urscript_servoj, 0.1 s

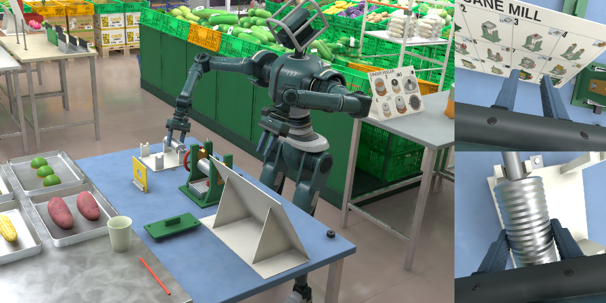R joints 90 59 -116 98 -102 42 -44, 517 -286 923, 35 19 -92, 94 -5 35, 56. L joints 106 65 -94 85 -92 77 18, 566 416 1165, 43 -1 -90, -4 -100 -1, 31. Torso joints 480. Base. Camera 1633 1635 1861, -55 -74 -40, -81 59 3
servoj([1.5704, 1.0249, -2.0242, 1.7169, -1.7725, 0.7280, -0.7679]) # right
rq_move(126) # right
servoj([1.8478, 1.1346, -1.6409, 1.4827, -1.6118, 1.3400, 0.3126]) # left
rq_move(184) # left
set_torso([0.480])
set_base([0.000, 0.000, 0.0000])

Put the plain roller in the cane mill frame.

servoj([1.5679, 1.0265, -2.0247, 1.7157, -1.7720, 0.7259, -0.7707]) # right
rq_move(150) # right
